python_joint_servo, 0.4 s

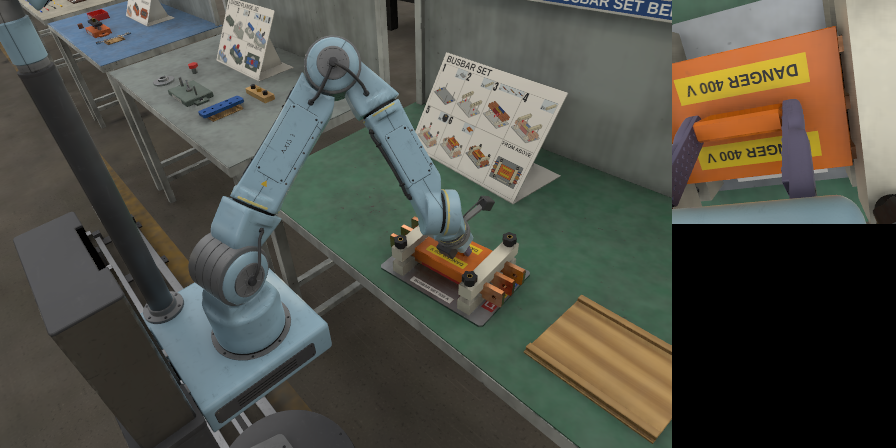R joints -11 46 -52 127 89 58 42, 509 -183 86, 50 5 -86, 9 -100 0, 59. Torso joints 564. Camera -119 -666 824, 42 65 -63, 78 -62 -12
arm.servo_j([-0.186, 0.806, -0.913, 2.211, 1.545, 1.014, 0.725])
arm.gripper.move(0.059)
torso.move(0.564)

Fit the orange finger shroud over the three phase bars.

arm.servo_j([-0.185, 0.805, -0.913, 2.206, 1.530, 1.012, 0.742])
arm.gripper.move(0.071)
